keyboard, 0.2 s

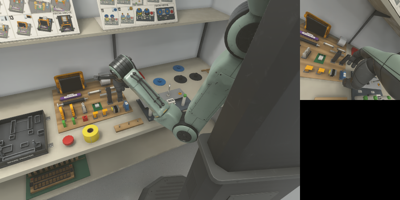R -111 591 706, 1 100 2, -9 -2 100, 52, tips 19 21 149, 31 92 150, 8 92 150, -13 48 80. Base. Camera 747, 4 67 75, 100 -6 0

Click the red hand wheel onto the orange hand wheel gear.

> a36 f6 s30 q8
